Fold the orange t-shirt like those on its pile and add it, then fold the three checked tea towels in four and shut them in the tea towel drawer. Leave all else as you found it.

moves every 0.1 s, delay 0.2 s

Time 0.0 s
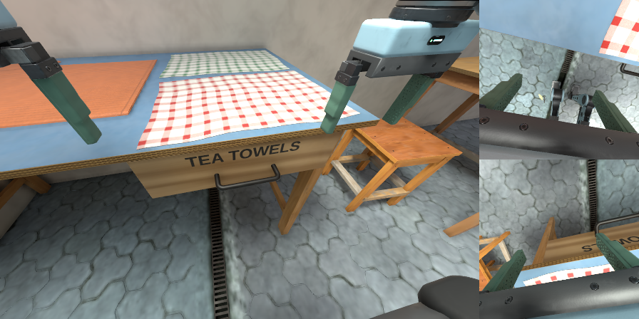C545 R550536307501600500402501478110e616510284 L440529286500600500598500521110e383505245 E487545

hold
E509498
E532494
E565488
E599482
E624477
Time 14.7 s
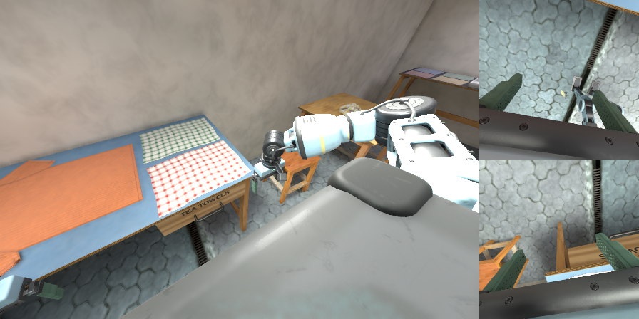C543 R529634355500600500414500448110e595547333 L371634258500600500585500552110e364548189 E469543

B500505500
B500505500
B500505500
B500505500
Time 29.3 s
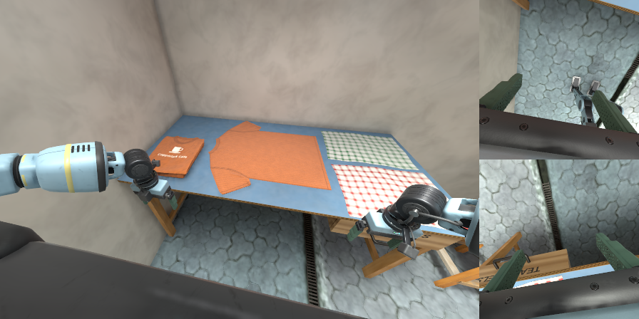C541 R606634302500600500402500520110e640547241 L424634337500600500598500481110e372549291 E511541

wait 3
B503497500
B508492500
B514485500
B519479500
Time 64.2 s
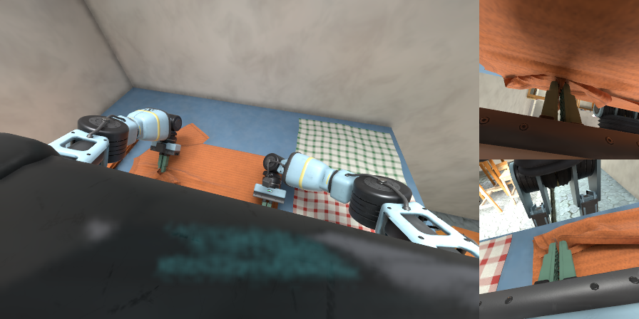C554 R522649287477546414403500526004e576586283 L414649341479561424597501474006e415573319 E514554

hold
hold
hold
hold
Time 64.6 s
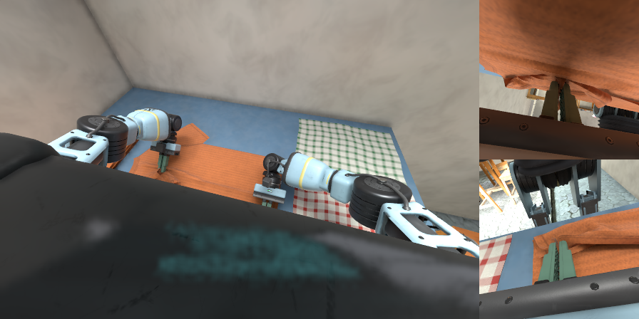C554 R522649287477546414403500526004e576585283 L414649341479562424597501475006e415573319 E514554

hold
R501498501503500499500 L500493500502500499500
R501495502506501498500 L501486500504500498500
R501492503509501498500 L501478499507500498500e467471497
R500491503511500498500 L501475497509500497500
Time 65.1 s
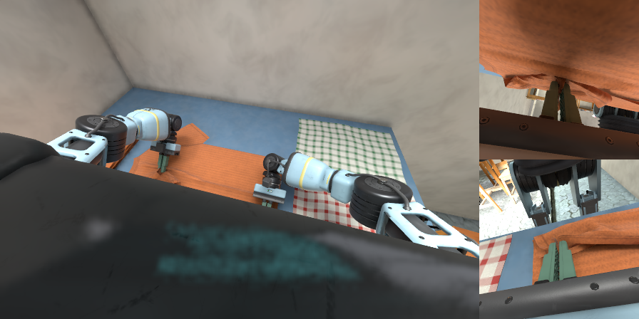C554 R522649287478548415403501526004e577585283 L414648341480562424597501474006e412572319 E514554

R501490503512500497500 L500472496509500497500
R501490502512500497500 L499473494508500497500
R500490500509500498500 L498474492506500498500
R499489498506500498500 L497473489504500499500
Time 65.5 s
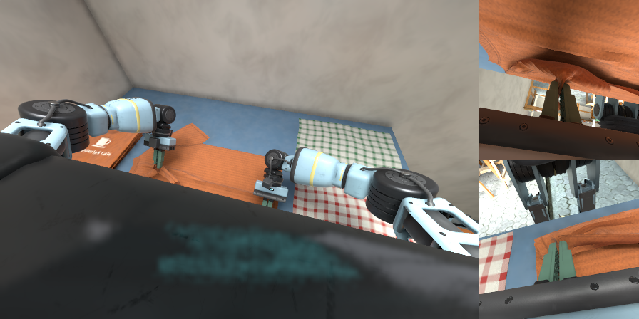C554 R522645289479561424404500526004e585579284 L414637340482572433597500474006e397560316 E514554

R498490495505500498500e509488502 L496474486503500499500
R498490492505500499500e509488501 L496475483503500499500
R498491491504500499500 L495478481502500499500
R498492491504500499500 L495480480502500499500
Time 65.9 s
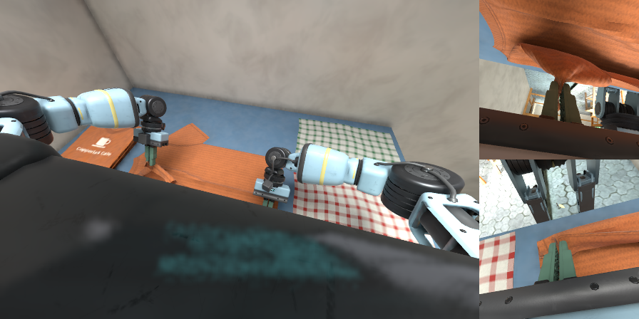C554 R522641288481570431404500526004e590574285 L413626335483577439596500474006e386552310 E514554

R497493490504500499500 L494482479502499499500
R497492490505500499500 L494483478502499499500
R497493490505500499500 L494484477502500499500
R497494488504500499500 L494485476502500500500
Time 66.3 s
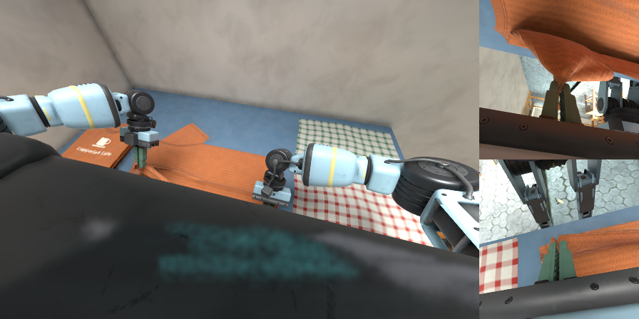C554 R521637284482575436404500527004e594570285 L411617327484580442597500474006e376547301 E514554

R497494488504500498500 L493487474502500500500
R497494488504500499500 L493489474502500499500
R498496490503500499500 L494492478502500499500
R498498493502500499500 L496495485
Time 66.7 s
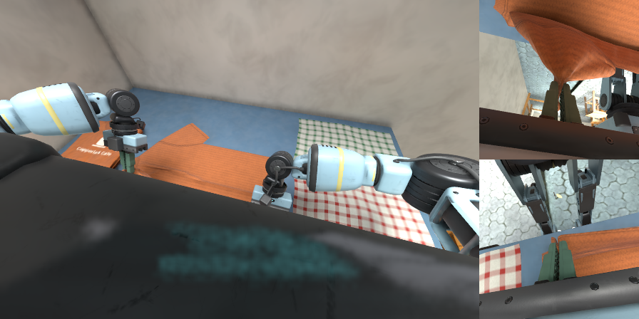C554 R519635279484580442404500527004e596567285 L408611316485582445597500474006e368545291 E514554

R499499497 L498497493
L500499498
hold
hold
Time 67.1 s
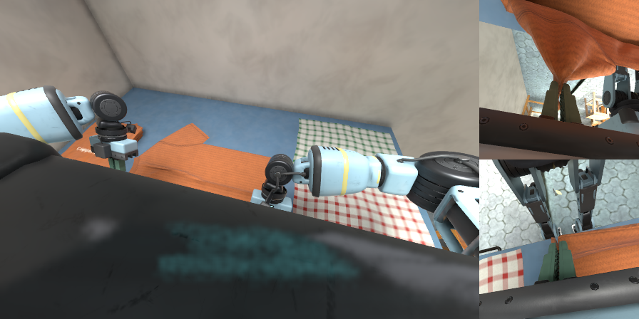C554 R519633276485582445404500527004e597566285 L407608310486583447596500474006e364545284 E514554

R500500500501500500500
hold
R500500501 L500500501 B499500500
R501500503 L500500503 B497500500
